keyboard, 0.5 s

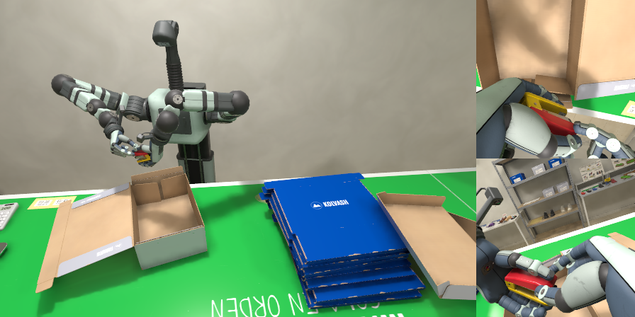R -370 486 841, 89 37 -26, -30 4 -95, 10, tips 13 24 104, 13 55 105, 5 38 53, -9 36 47. L -357 505 836, -90 32 29, -32 -95 4, 36, tips 13 -14 105, 18 -62 105, 3 -63 105, -11 -58 102. Base. Camera 766, -1 53 85, 100 1 0

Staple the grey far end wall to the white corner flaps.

R> z2 thumb -3 -25 9 index -4 24 9 L> x22 thumb 1 -3 0 index 0 3 0 middle 0 2 0 ring 0 2 0
